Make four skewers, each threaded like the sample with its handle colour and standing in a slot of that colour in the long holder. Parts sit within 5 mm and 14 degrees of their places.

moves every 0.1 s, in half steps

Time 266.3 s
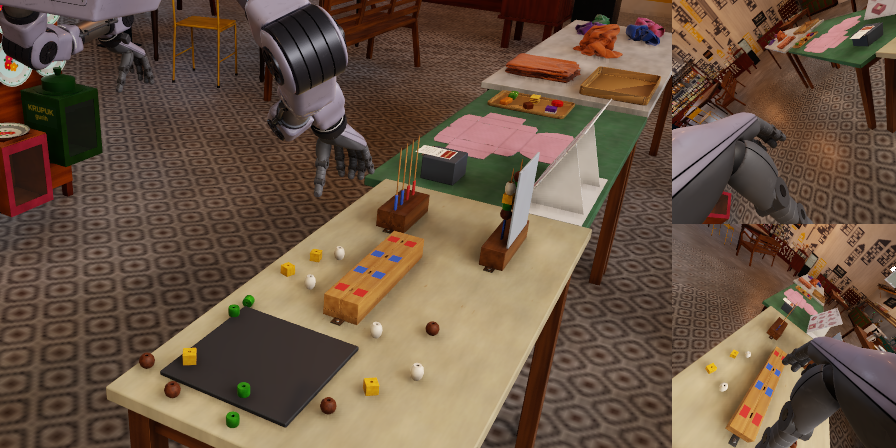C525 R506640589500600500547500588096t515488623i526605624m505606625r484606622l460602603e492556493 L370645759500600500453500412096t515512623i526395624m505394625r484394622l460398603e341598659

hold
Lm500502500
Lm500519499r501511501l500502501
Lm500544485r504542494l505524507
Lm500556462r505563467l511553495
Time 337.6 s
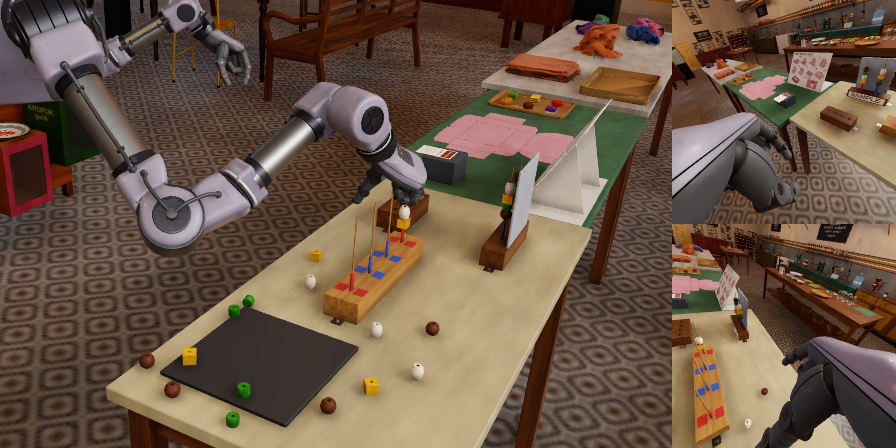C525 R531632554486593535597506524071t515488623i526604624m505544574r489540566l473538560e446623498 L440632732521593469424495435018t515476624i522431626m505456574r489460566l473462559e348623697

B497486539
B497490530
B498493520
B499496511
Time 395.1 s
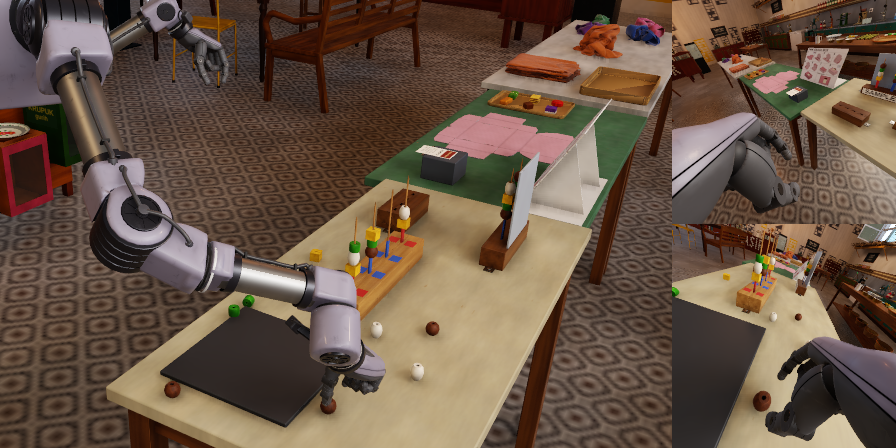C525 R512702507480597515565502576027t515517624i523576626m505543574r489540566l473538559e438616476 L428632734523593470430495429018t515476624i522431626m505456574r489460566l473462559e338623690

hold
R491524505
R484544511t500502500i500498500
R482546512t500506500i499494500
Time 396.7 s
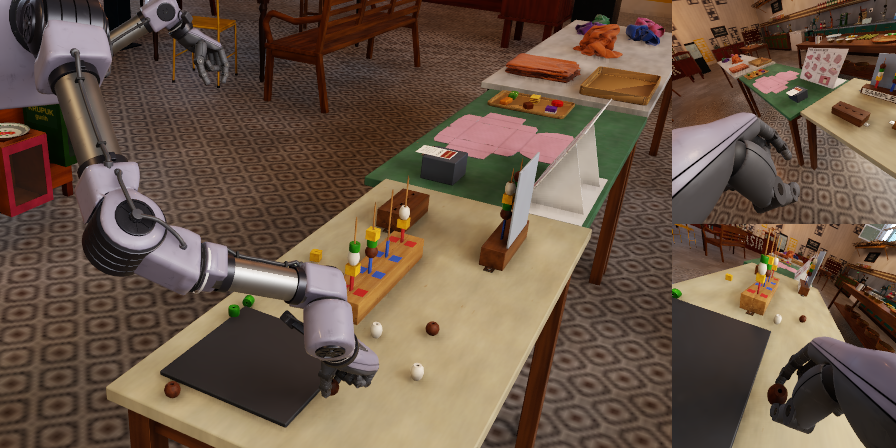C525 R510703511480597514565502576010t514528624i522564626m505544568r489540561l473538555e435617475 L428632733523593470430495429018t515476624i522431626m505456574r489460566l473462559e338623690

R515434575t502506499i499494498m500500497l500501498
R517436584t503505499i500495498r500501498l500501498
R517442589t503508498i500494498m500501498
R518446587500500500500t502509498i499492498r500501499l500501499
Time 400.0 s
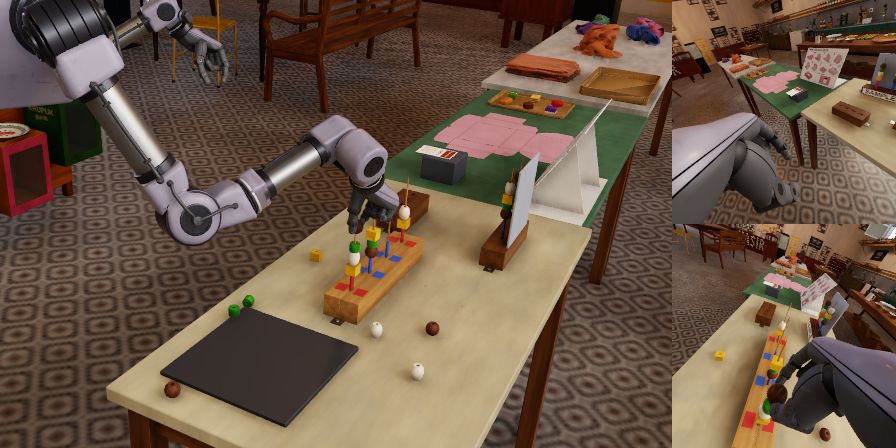C525 R521666593477596513565505576011t515528624i522564626m505545563r488543556l472540552e445638537 L428632734523593470430495429018t515476624i522431626m505456574r489460566l473462559e338623690

R498530499500500500500t502507499i500493498l500500499
R500516500t501502500i500498500l500500499
R502508501t500499500i500501500l500500501
Rl500500501
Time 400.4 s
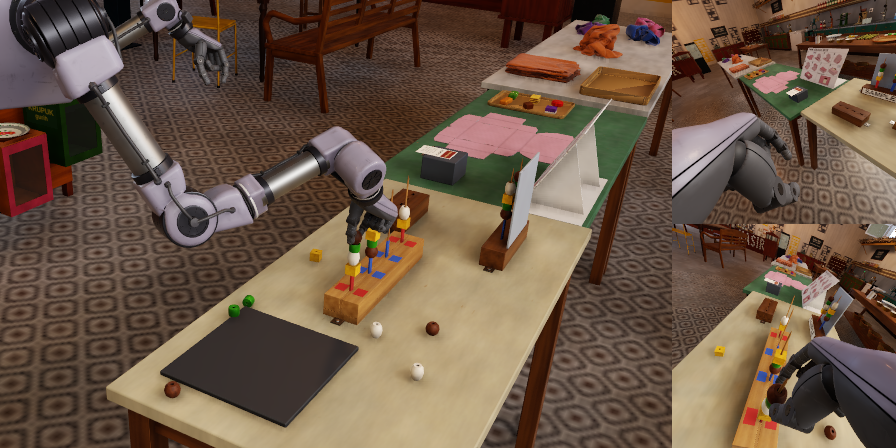C525 R521671593477596513565505576013t515527625i522565626m505545563r488543556l472540551e444638537 L428632734523593470430495429018t515476624i522431626m505456574r489460566l473462559e338623690

R500500500t500499500i500501500
Rt500499500i500501500
Rt500497500i500503500
Rt500496500i500505500m500499503r500499503l500499502
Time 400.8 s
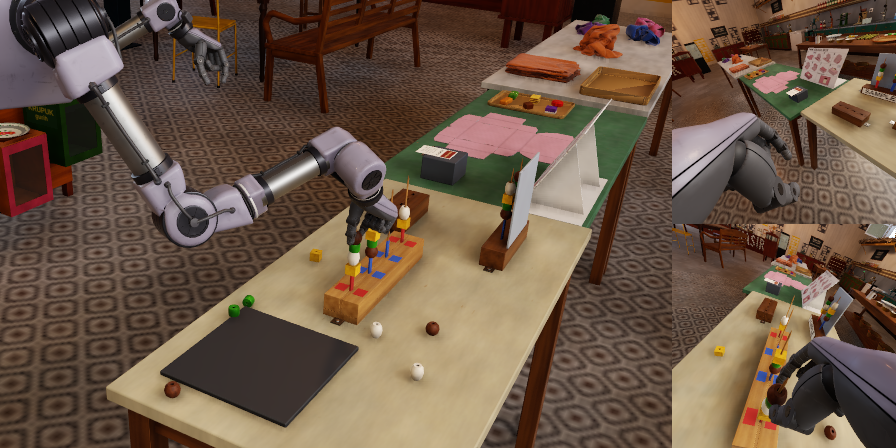C525 R521671593477596513565505576015t514525624i522567626m505545563r488543556l472540552e444638537 L428632734523593470430495429018t515476624i522431626m505456574r489460566l473462559e338623690

Ri500504500m500500506r500499505l500499504
Rm500500506r500499505l500499505
R500496500t501500500i500500499m500500506r500499505l500499504
R497478501500498500500t500497500i500503500m500499505r500499505l500499504
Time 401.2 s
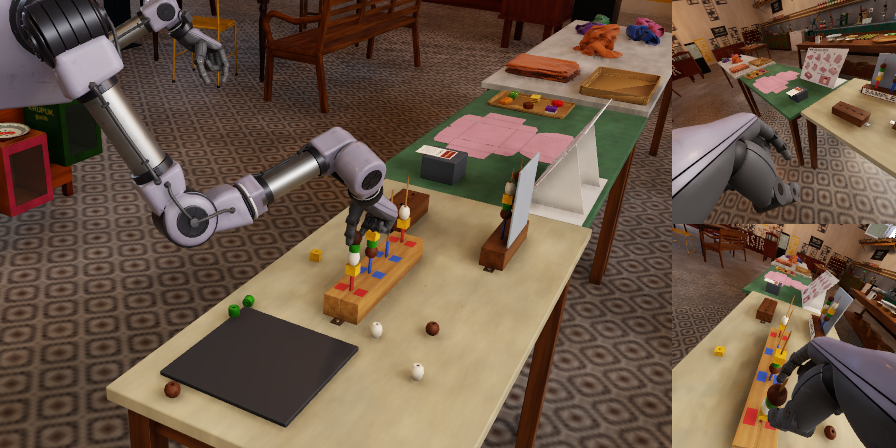C525 R520670593477596513565505576020t515522624i523571626m505544570r489541562l473539557e444638537 L428632734523593470430495429018t515476624i522431626m505456574r489460566l473462559e338623690

R492458499500496500500t500495500i500505500m500499504r500499504
R469446491500488500500t500495500
R445448480500478500500
R427472463500470500500
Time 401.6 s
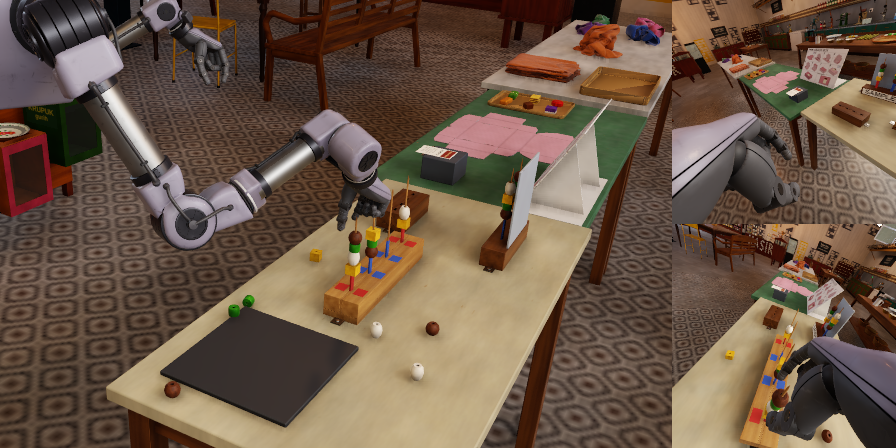C525 R514660591477597511558505581026t515518624i523575626m505543574r489540566l473538559e443639533 L428632734523593470430495429018t515476624i522431626m505456574r489460566l473462559e338623690

R425502447502468501500
R424524435502468501500
R428536431501466503500
R431542430501466503500
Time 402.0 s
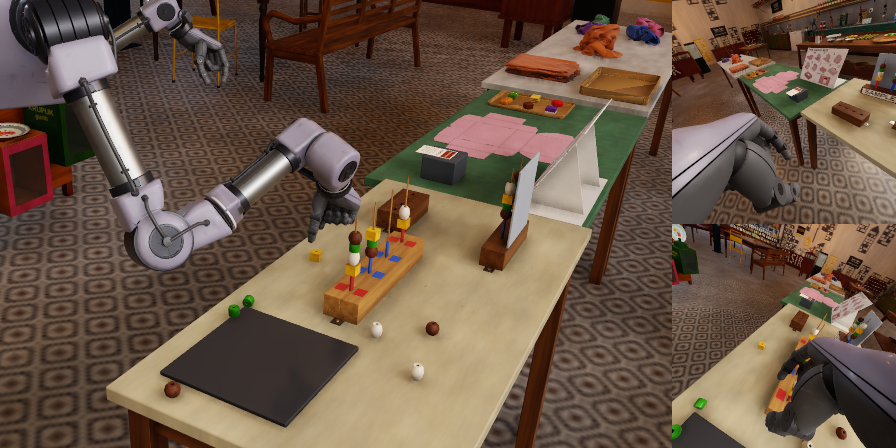C525 R499664578475597506538504592027t515517624i523576626m505543574r489540566l473538559e436639513 L428632734523593470430494429018t515476624i522431626m505456574r489460566l473462559e338623690

R434542431502468501500
R435544429502470501500
R435546429502470501500
R435546429502470501500
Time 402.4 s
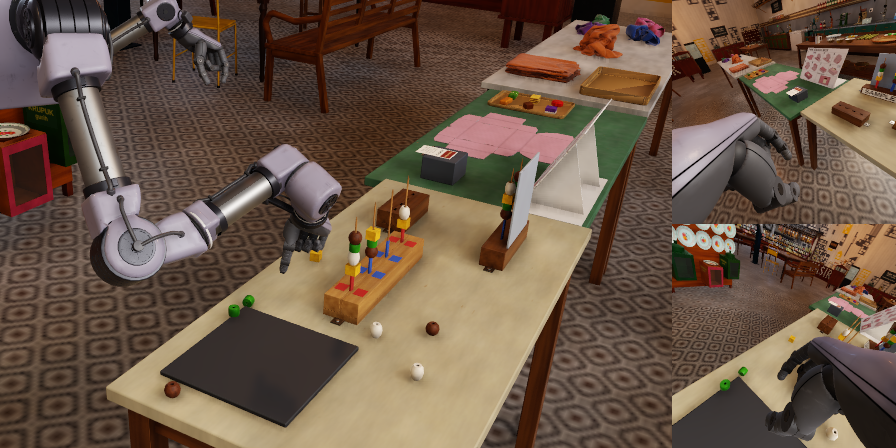C525 R485673564475597501516503599027t515517624i523576626m505543574r489540566l473538559e430633492 L428632734523593470430494429018t515476624i522431626m505456574r489460566l473462559e338623690

R435546429502470501500
R435546429501468503500
R437546430500470500500
R435546429500470500500
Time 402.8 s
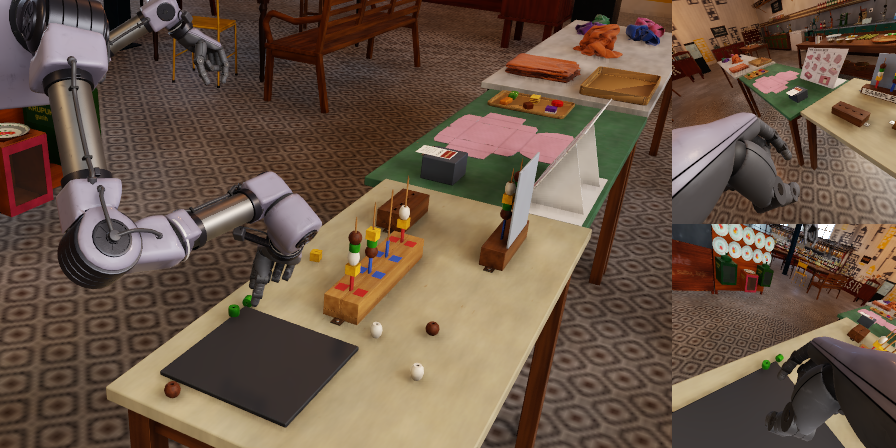C525 R473681551475597497497503600027t515517624i523576626m505543574r489540566l473538559e425624477 L428632734523593470430494429018t515476624i522431626m505456574r489460566l473462559e338623690

R433546429502468501500
R435546429502468501500
R438544433500470500500
R434544431500470500500
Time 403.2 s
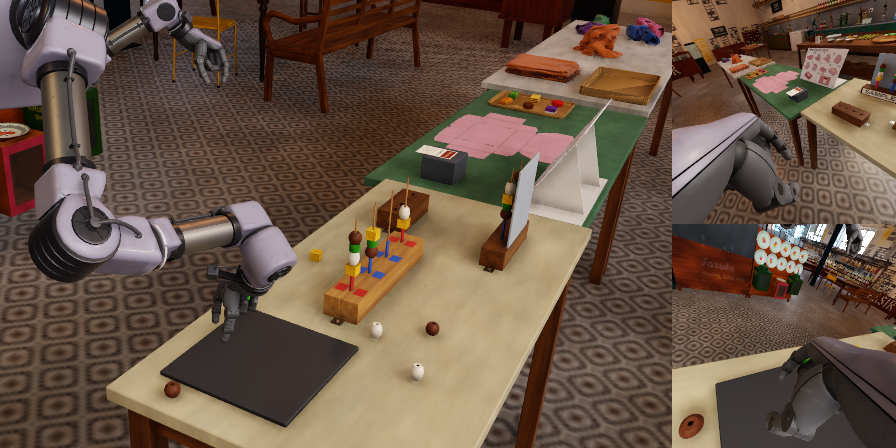C525 R458692534477597491472502596027t515517624i523576626m505543574r489540566l473538559e420616469 L428632734523593470430495429018t515476624i522431626m505456574r489460566l473462559e338623690

R437542435500470500500
R446538441500474500500
R457530454500480500500
R472520470499486502500
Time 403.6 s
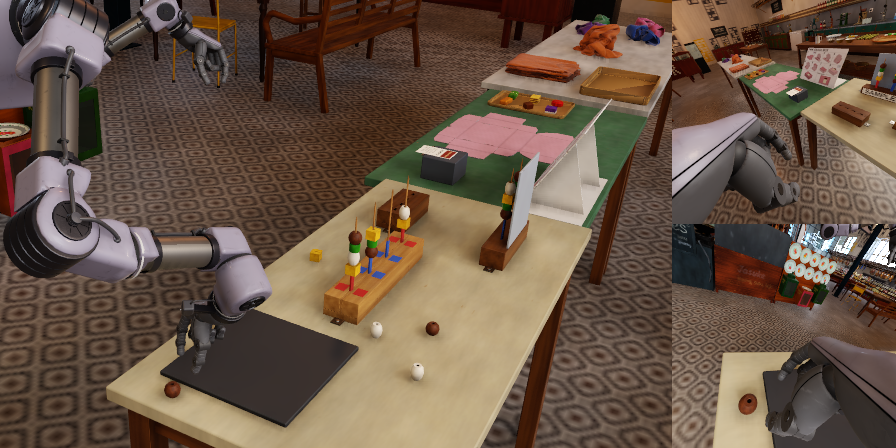C525 R447699523479597488456502590027t515517624i523576626m505543574r489540566l473538559e414613465 L428632734523593470430495429018t515476624i522431626m505456574r489460566l473462559e338623690

R484512482499492502500
R493506490500496500500
hold
hold
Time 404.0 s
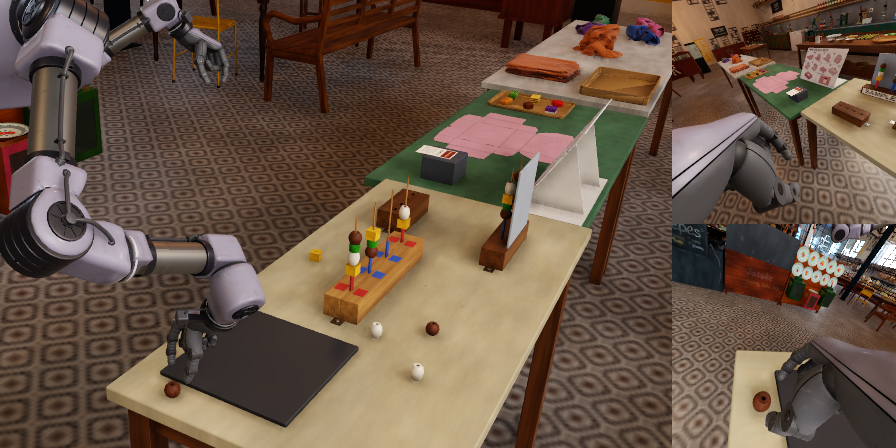C525 R444702519480597487451502587027t515517624i523576626m505543574r489540566l473538559e413613465 L428632734523593470430495429018t515476624i522431626m505456574r489460566l473462559e338623690

R499498502
hold
R498504499
R494524493
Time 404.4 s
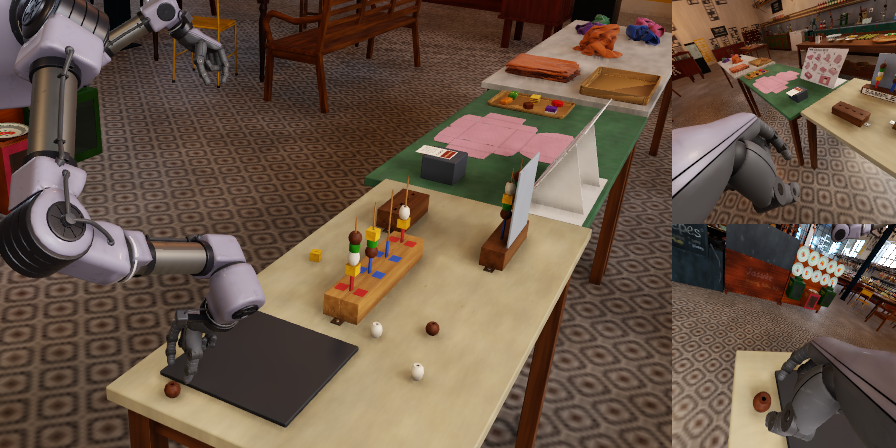C525 R444702519480597487451502587027t515517624i523576626m505543574r489540566l473538559e413613465 L428632734523593470430495429018t515476624i522431626m505456574r489460566l473462559e338623690

R487544490t500503500i500498500
R485546489t500507500i499494500
R491532491t500510500i499491500
R498516495t500505500i499494500
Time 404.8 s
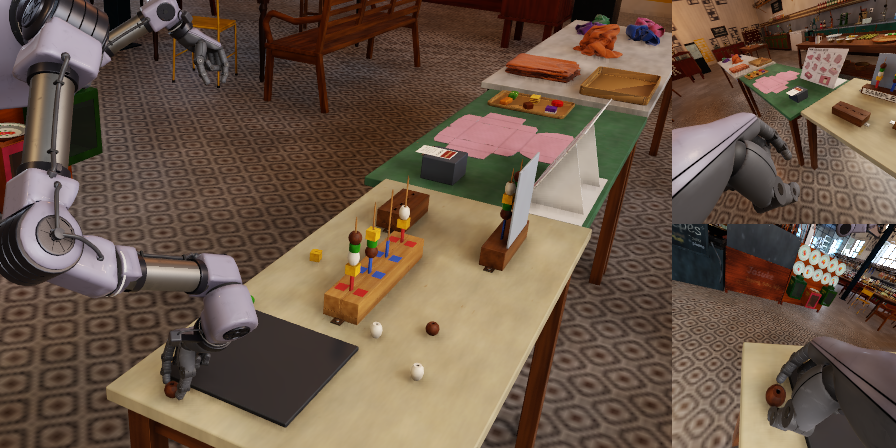C525 R441710517480597487451501587018t515523625i523570626m505543574r489540566l473538559e408619469 L428632734523593470430495429018t515476624i522431626m505456574r489460566l473462559e338623690

Rt500504500i499494500
Rt500500499i500498500
R500500500t500505499i499494499m500500499r500500499l500500499
Rt501509498i499491497m500500497r500500497l500500497
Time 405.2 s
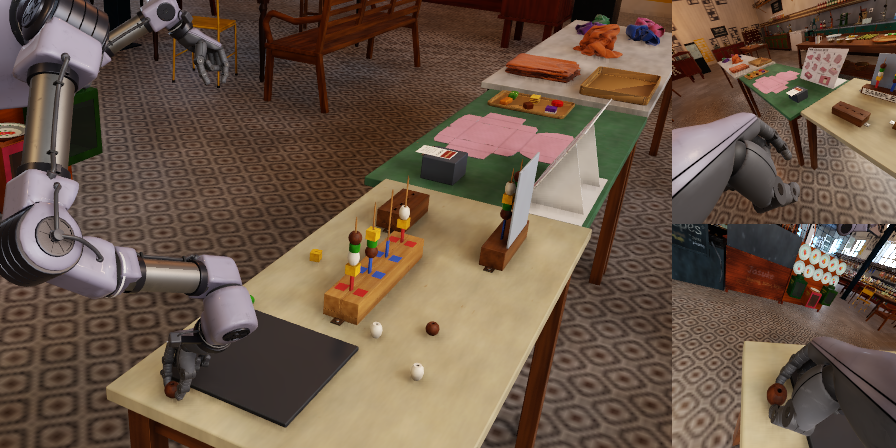C525 R441711517480597487451502587013t515526624i522566626m505543574r489540566l473538559e408620470 L428632734523593470430495429018t515476624i522431626m505456574r489460566l473462559e338623690

hold
R500498500t501509498i499492497m500500497r500500497
R500484500t502509498m500500497r500500497l500500498
R500464500i499493498m500500497l500500498
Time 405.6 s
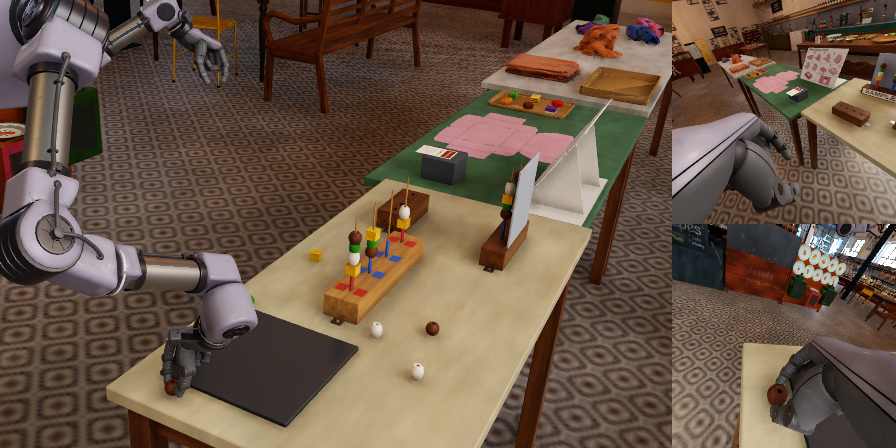C525 R441709517480597487451502587011t514527624i522564625m505543569r489540561l473538556e408619469 L428632734523593470430495429018t515476624i522431626m505456574r489460566l473462559e338623690

R501444498m500500497r500500497l500500498
R501434498m500500497r500501497l500501498
R500440500
R500456500m500500497r500501497l500501498
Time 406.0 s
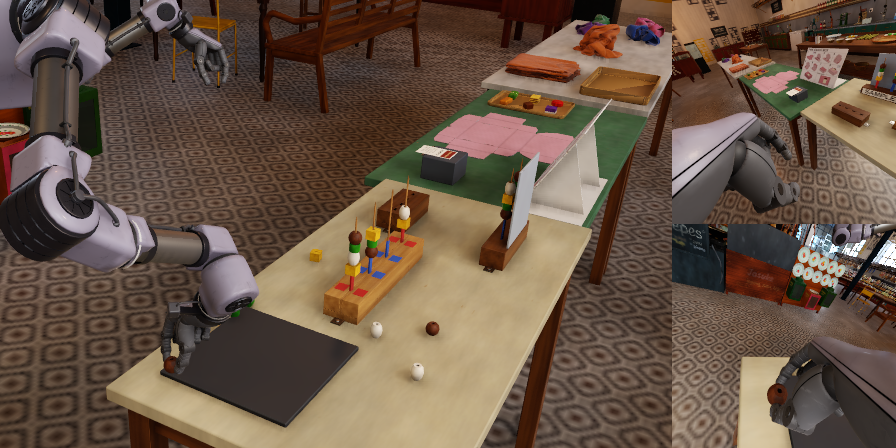C525 R441696517480597486451502587011t514528624i522564625m505543566r488541558l473539553e417604460 L428632734523593470430495429018t515476624i522431626m505456574r489460566l473462559e338623690

R499476502
hold
Rm500501498r500501499l500501498
hold
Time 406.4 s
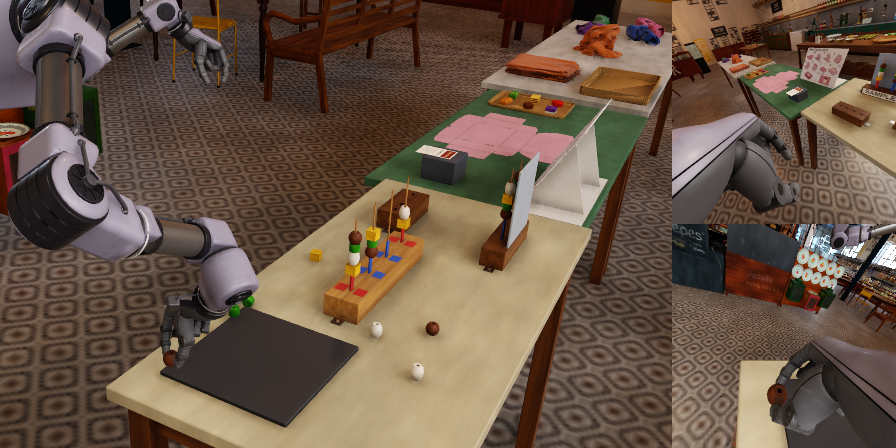C525 R441694517480597487451502587011t514528624i522564625m505544563r488542556l472540551e421598458 L428632734523593470430495429018t515476624i522431626m505456574r489460566l473462559e338623690

B501501501
B509504509
B522511523
B535519538
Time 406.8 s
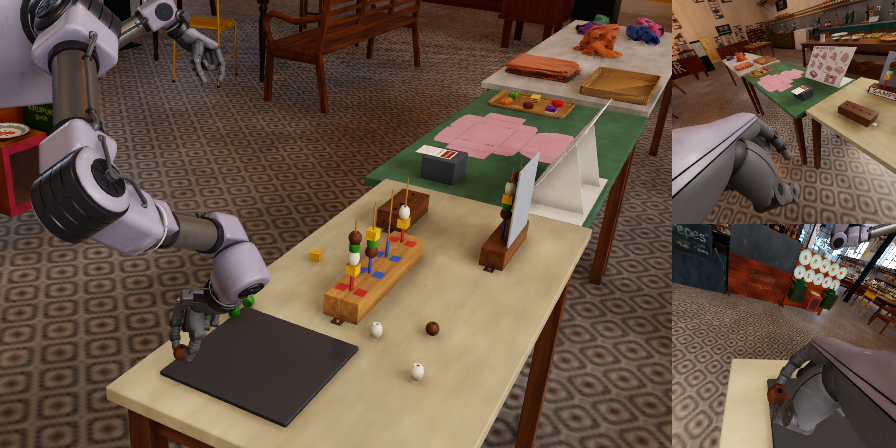C525 R445694521480597486449502586011t514528624i522564625m505544563r488542556l472540551e427598463 L425633738524593471432494427018t515476624i522431626m505456574r489460566l473462559e337623693

B543523546
B544524547
B538520540
B525513526
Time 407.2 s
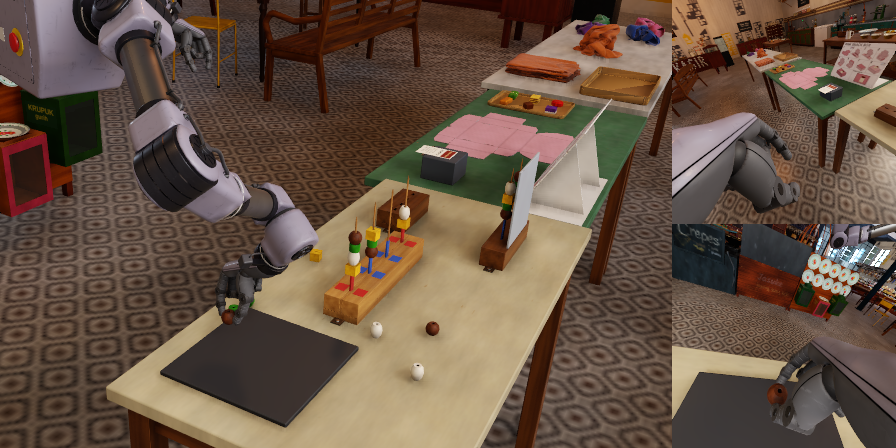C525 R462694554482597484437502578011t514528624i522564625m505544563r488542556l472540551e450599489 L413632766528593475443495418018t515476624i522431626m505456574r489460566l473462559e331623706

hold
hold
hold
hold
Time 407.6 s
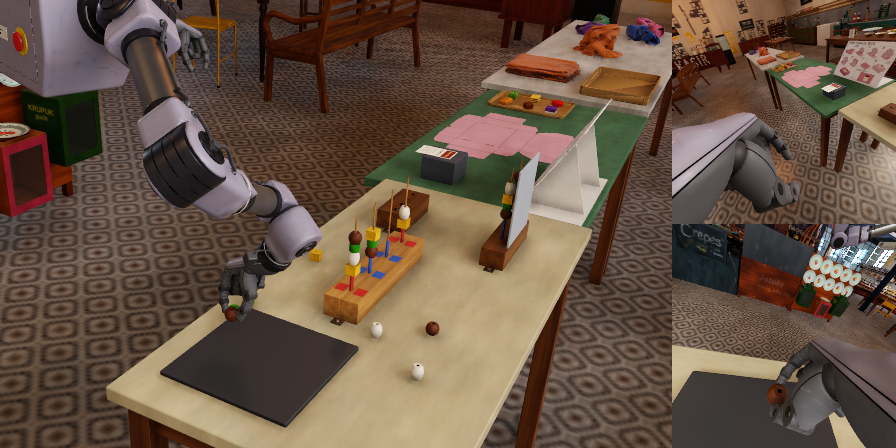C525 R462694554482597483437502577011t514528624i522564625m505544563r488542556l472540551e453599493 L412632766528593475443494418018t515476624i522431626m505456574r489460566l473462559e330623708

hold
hold
R513490515500504500500
R531478534500510500500
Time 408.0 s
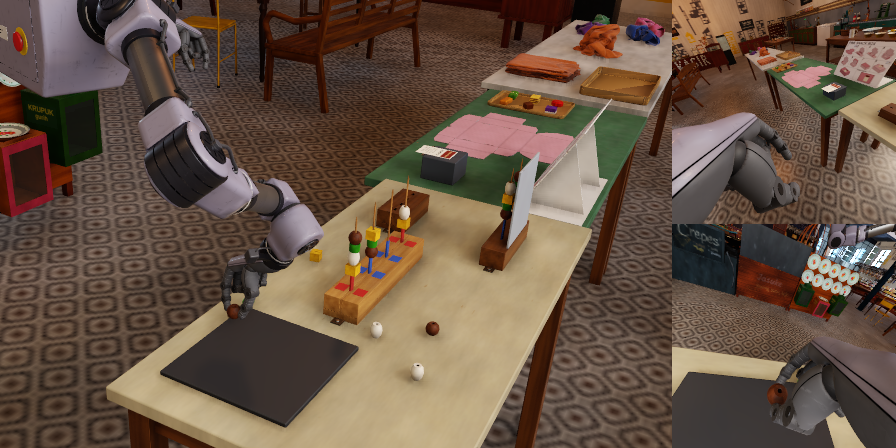C525 R464693557482597484438502579011t514528624i522564625m505544563r488542556l472540551e453599493 L412632766528593475444494418018t515476624i522431626m505456574r489460566l473462559e330623707

R551466553500516500500
R557460563500518500500
R561456569500520500500
R562456572500522500500
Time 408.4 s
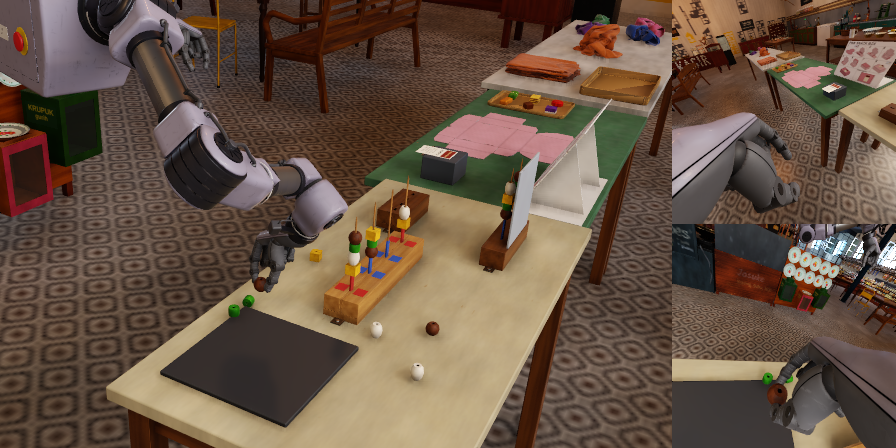C525 R475686568480597486448502585011t514528624i522564625m505544563r488542556l472540551e459601497 L412632766528593475444495418018t515476624i522431626m505456574r489460566l473462559e330623708

R564456572500522500500
R563456570500520500500
R564456568501520498500
R565456571501520498500
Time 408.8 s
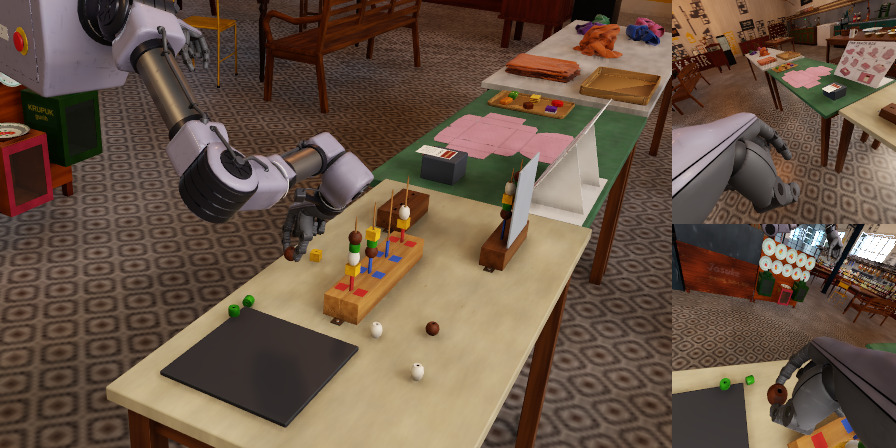C525 R490675585478597489463502593011t514528624i522564625m505544563r488542556l472540551e462610506 L412632766528593475444495418018t515476624i522431626m505456574r489460566l473462559e330623708

R565456571500520500500
R566456569500522500500
R568454568500522500500
R568456563500520500500
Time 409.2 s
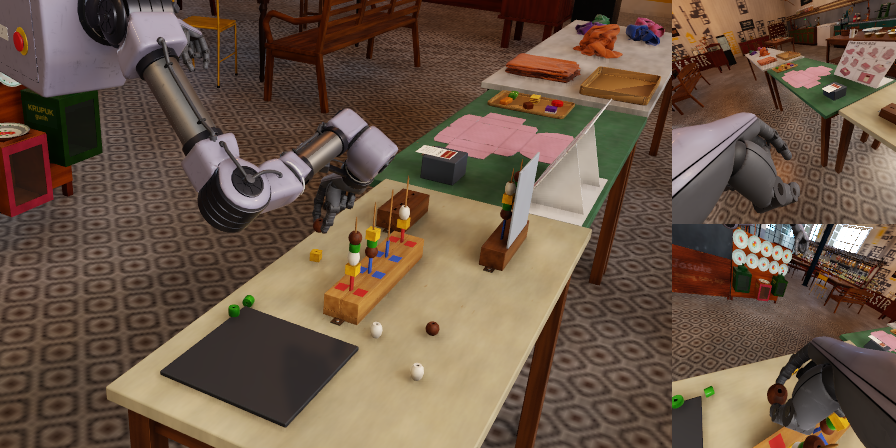C525 R502667597477597492476502597011t514528624i522564625m505544563r488542556l472540551e466620520 L412632766528593475444495418018t515476624i522431626m505456574r489460566l473462559e330623708

R570456564501520498500
R573458563499522497500
R575458562498522499500
R576460560500520500500t503508498i499492498m500501500
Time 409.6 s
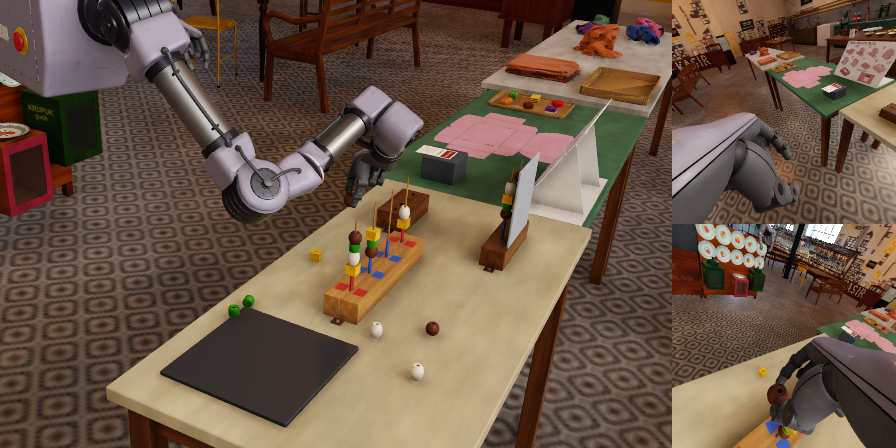C525 R519656613475597496493502600011t514528624i522564625m505544563r488542556l472540551e473626539 L412632766528593475444495418018t515476624i522431626m505456574r489460566l473462559e330623708

R578464557501520498500
R580472556499522497500
R585482555499522497500
R585490555498520499500
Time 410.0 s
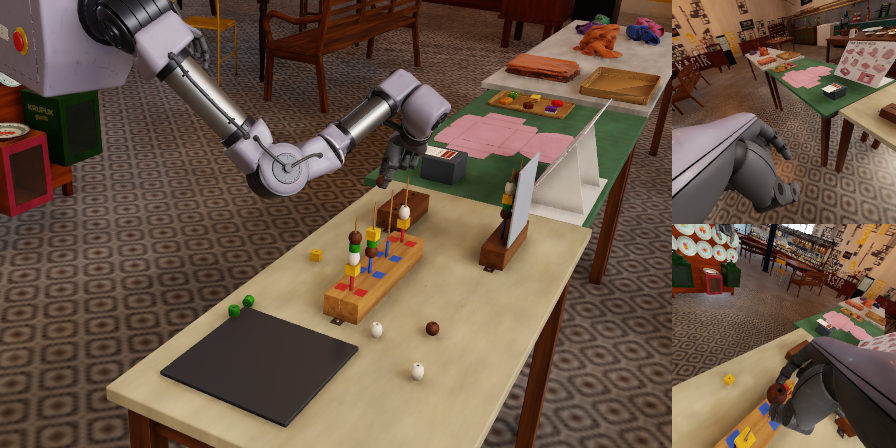C525 R537651625475597500508502600012t515528624i522565625m505545563r488542556l472540551e481625559 L412632766528593475444495418018t515476624i522431626m505456574r489460566l473462559e330623707

R569502546499518497500
R553512539499514497500
R532516527499510497500
R520512518
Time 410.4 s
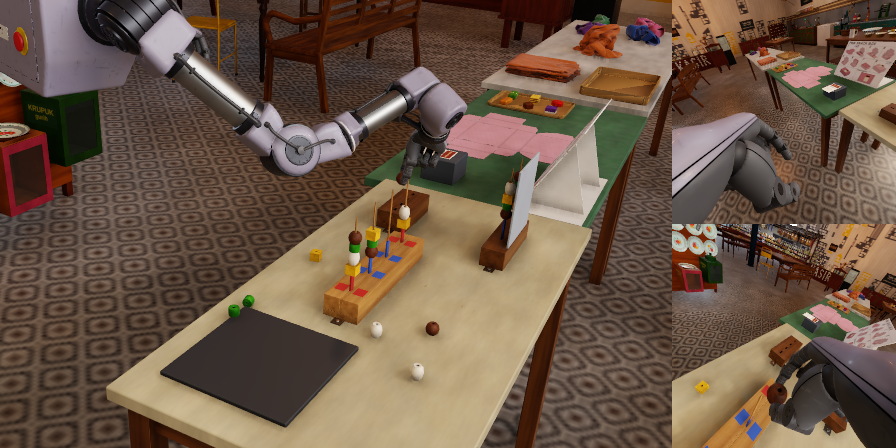C525 R547653632475597502517503598012t515528624i522565625m505545563r488542556l472540551e485620574 L412632766528593475444495418018t515476624i522431626m505456574r489460566l473462559e330623708

R509508509501502498500
R504504502501502498500
hold
hold
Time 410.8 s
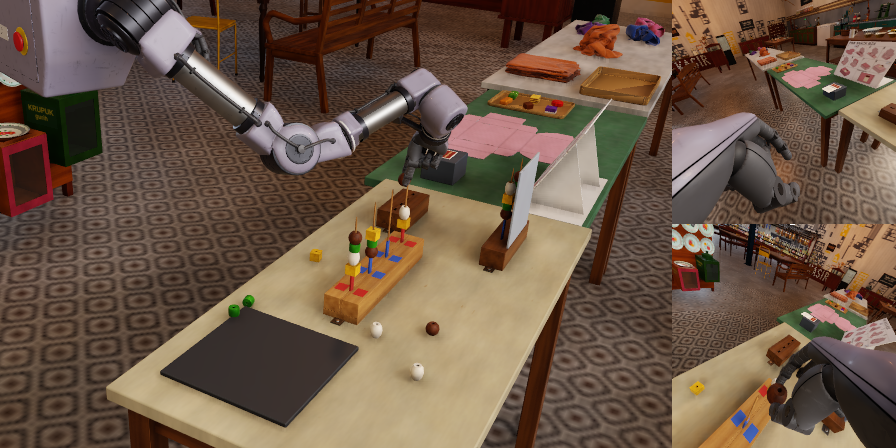C525 R547654633476597502518502598012t515528624i522565625m505545563r488542556l472540551e485620575 L412632766528593475444495418018t515476624i522431626m505456574r489460566l473462559e330623708

hold
hold
R501500498
hold
R501500498
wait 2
R484502502499500502500
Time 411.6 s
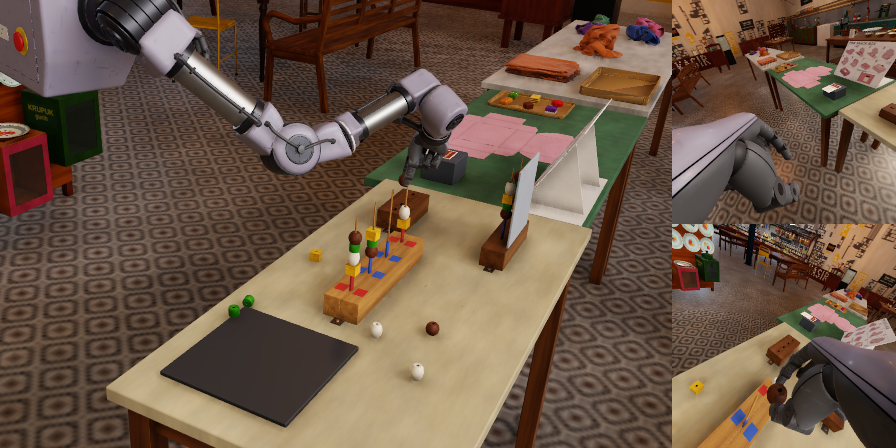C525 R548654633476597502518502598012t515528624i522565625m505545563r488542556l472540551e485620574 L412632766528593475444495418018t515476624i522431626m505456574r489460566l473462559e330623708

R469504501500500504500
R469506501
R482506501
R493512501t501507499
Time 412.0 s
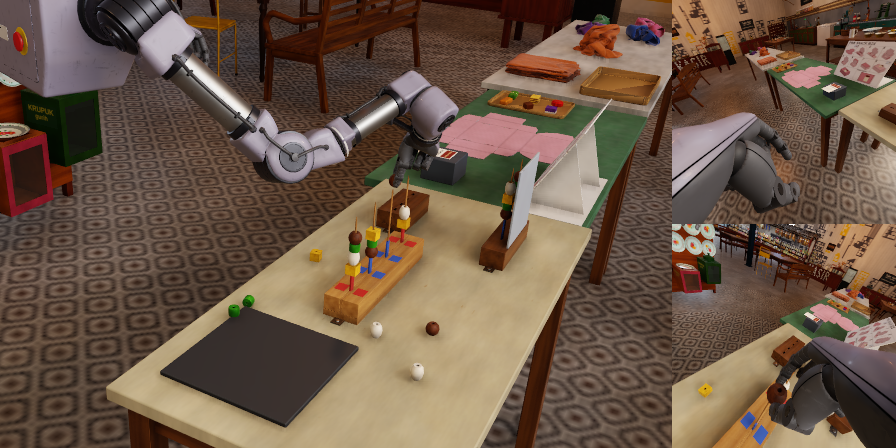C525 R542654633474597502518503598012t515528624i522565625m505545563r488542556l472540551e482623572 L412632766528593475444495418018t515476624i522431626m505456574r489460566l473462559e330623708

R497522501
R498538499
R500552500
R500574500
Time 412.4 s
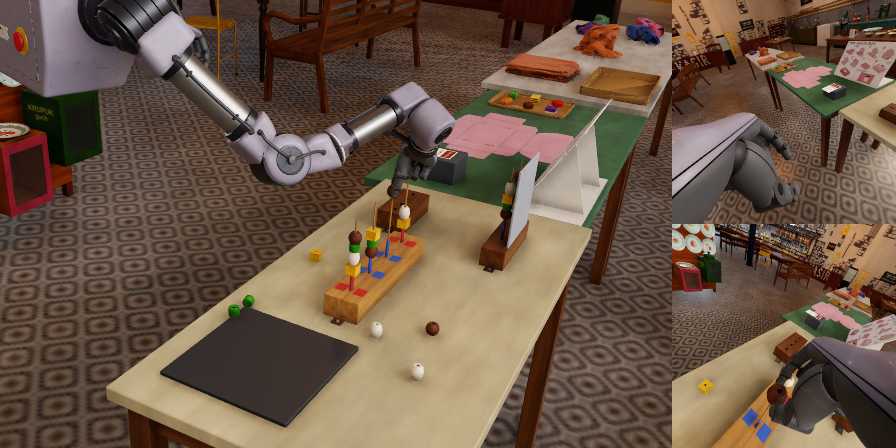C525 R542662633474597502518503598012t515527624i522564625m505545563r488542556l472540551e481625573 L412632766528593475444495418018t515476624i522431626m505456574r489460566l473462559e330623708

R500590500
R498600499
R498592499500500500500
R500574500
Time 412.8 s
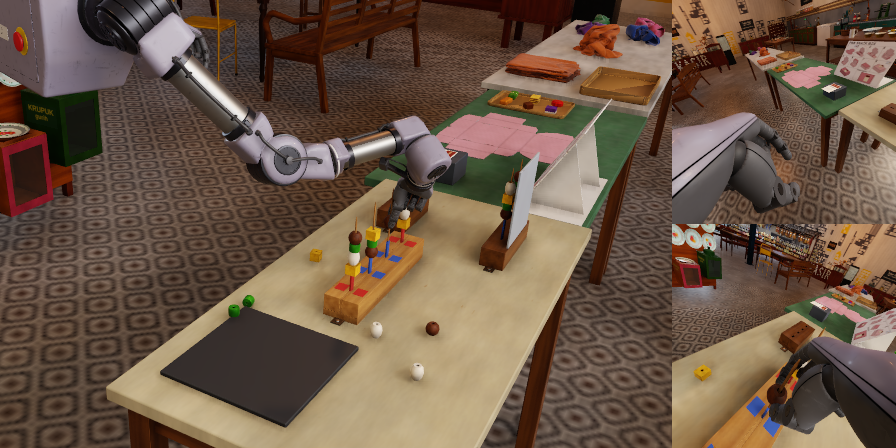C525 R542681633473596502518503598012t515527624i522564625m505545563r488542556l472540551e479625577 L412632766528593475444495418018t515476624i522431626m505456574r489460566l473462559e330623708

R500548500t501506499i499494499
R502524501t500502500i500498500
Rt500499500i500501500
R500502500
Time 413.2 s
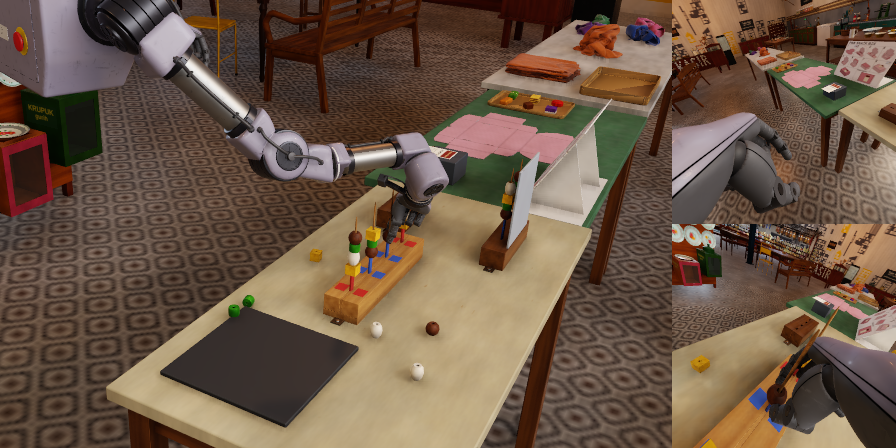C525 R542688633473596502518503598013t514527625i522565626m505545563r488542556l472540551e480624579 L412632766528593475444495418018t515476624i522431626m505456574r489460566l473462559e330623708

Rt500499500
Rt500499500i500501500
Rt500497500i500503500
Rt500496500i500504500
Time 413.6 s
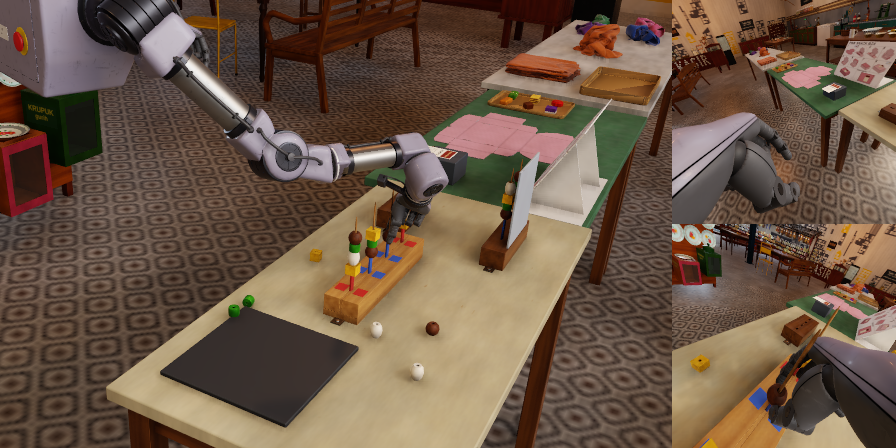C525 R542688633474596502518503598016t514525625i522567626m505545563r488542556l472540551e480625579 L412632766528593475444495418018t515476624i522431626m505456574r489460566l473462559e330623708

Rm500499502r500499502l500499501
Rt500499500m500499505r500499505l500499504
R500496500t501500500i500501500m500500506r500499505l501497505
R500476500t501498500i500503500m500500506r500499506l501498506
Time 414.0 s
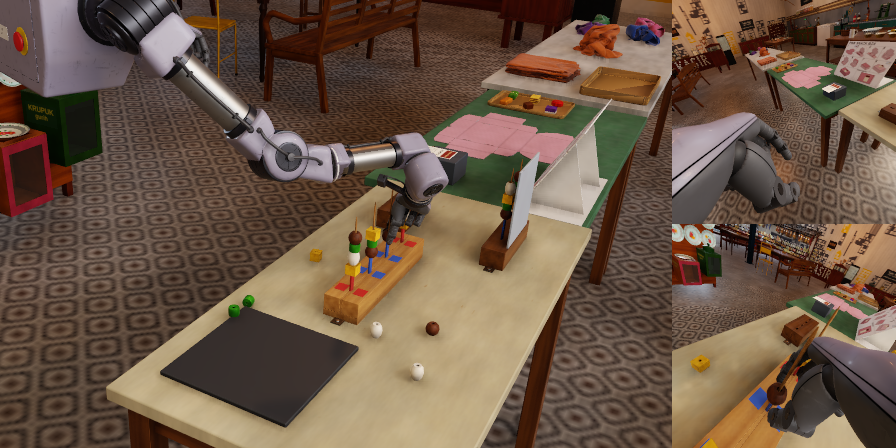C525 R542688633474596502518503598020t514522625i523570626m505544567r488541560l473539554e479625579 L412632766528593475444495418018t515476624i522431626m505456574r489460566l473462559e330623708

R502450501501496498500m500500506r500499505l500499505
R503422499505490494500m500499505r500499504
R502404496509482489500r500499503
R491402491513476486500l500500501
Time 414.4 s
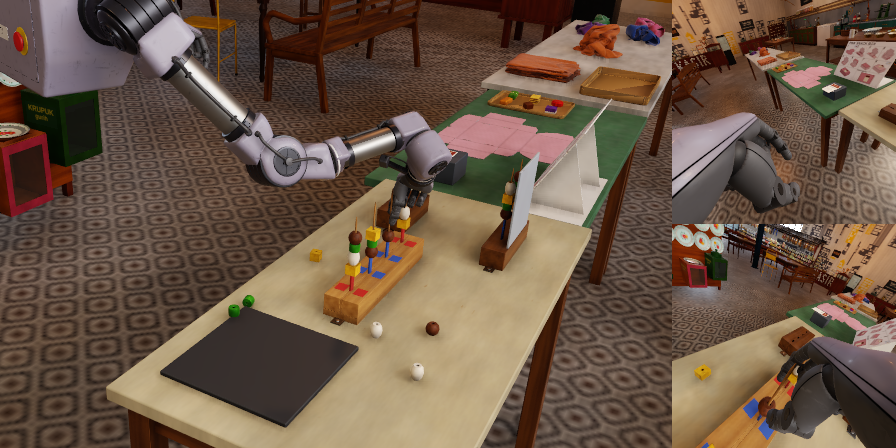C525 R542673633478597504512499599023t515520625i523573626m505544573r489540565l473538559e479626573 L412632766528593475443495418018t515476624i522431626m505456574r489460566l473462559e330623708

R473416492514472484500m500500501r500500501
R445448486514470484500
R423476481514470484500
R408506474515470485500
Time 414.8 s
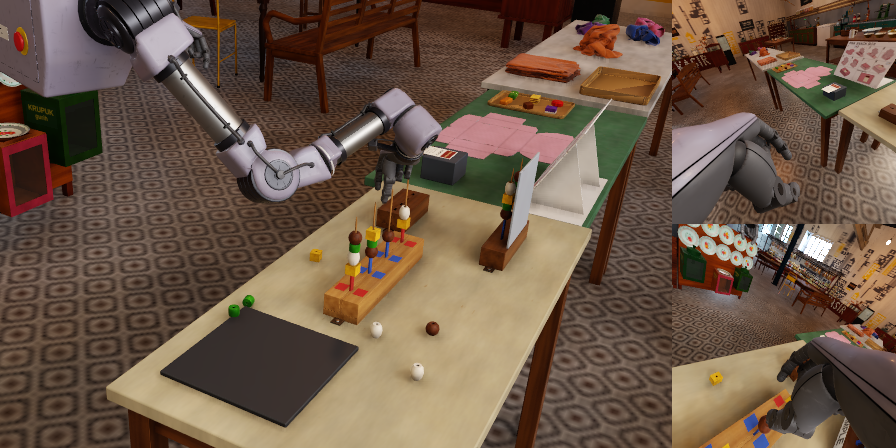C525 R533661630489599510490489599023t515520625i523573626m505544574r489540566l473537559e475630561 L412632766528593475443495418018t515476624i522431626m505456574r489460566l473462559e330623708

R408526470515470485500
R412540463515470485500
R418548459515470485500
R421552456514470484500
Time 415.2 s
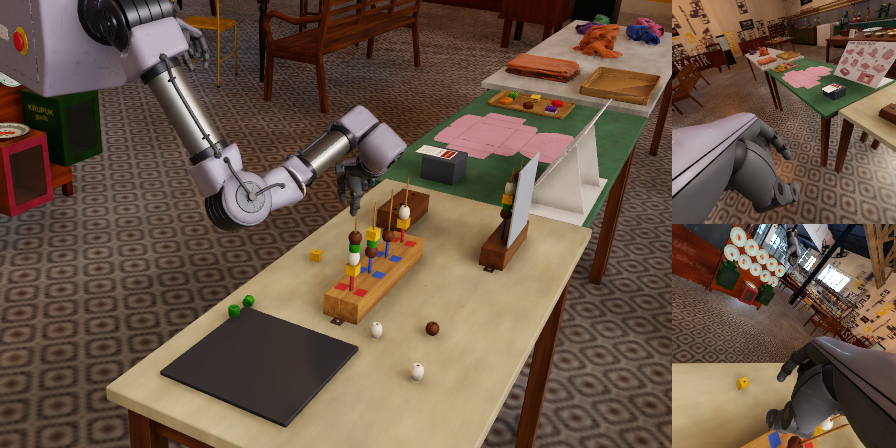C525 R514668624498598519468482593023t515520625i523573626m505544574r489540566l473537559e464634542 L412632766528593475443494418018t515476624i522431626m505456574r489460566l473462559e330623708

R422554454514470484500
R426554456515470485500
R426554454516470483500
R426552456514470484500
